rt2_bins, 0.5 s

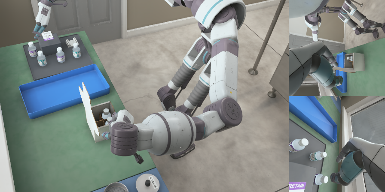R 784 -471 179, 46 -21 -86, 44 90 2, 25, tips 21 27 153, 22 90 155, 8 54 92. L 736 418 301, 34 -55 -76, 80 60 -7, 20, tips 22 -30 153, 23 -86 155, 9 -54 93. Base. Camera 1002 1073 1234, -36 -58 -73, -87 48 5

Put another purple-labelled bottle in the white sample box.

0 146 104 103 118 116 134 202 128 128 128 128 128 128 128 128 128 128 128 128 128 128 128 212 128 128 128 128 128 128 128 128 128 128 128 128
